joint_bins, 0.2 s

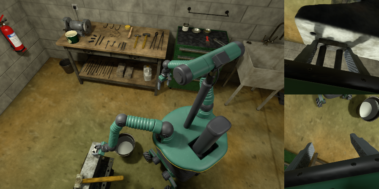R joints -16 14 1 104 0 61 17, 445 -82 360, 0 0 -100, 0 100 0, 92. L joints 46 77 -20 94 154 41 -149, 374 697 19, 49 52 -70, -73 68 0, 68. Torso joints 654. Base. Camera -257 605 1467, 52 -33 -79, -53 -85 1

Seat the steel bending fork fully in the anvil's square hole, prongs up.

128 128 128 128 128 128 128 213 128 128 128 128 128 128 128 134 128 128 128 128
